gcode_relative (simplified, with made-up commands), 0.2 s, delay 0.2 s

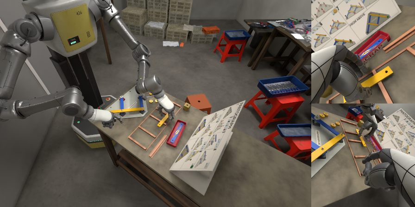R 572 -252 107, 0 0 -100, 71 70 0, 0, tips 27 86 101, 31 118 131, 6 44 70, -11 41 63. L 756 21 40, 0 0 -100, -100 1 0, 33, tips 14 -26 134, 26 -75 135, 7 -75 135, -11 -44 72. Base. Camera 1032 -496 822, -37 55 -75, 81 58 3

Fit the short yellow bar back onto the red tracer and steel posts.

T1 G91 G1 X0.0 Y0.0 Z0.0 A0.0 B0.0 C0.0 S0.4
T2 G91 G1 X-0.2 Y-0.3 Z-3.2 A0.0 B0.0 C0.0 S33.1
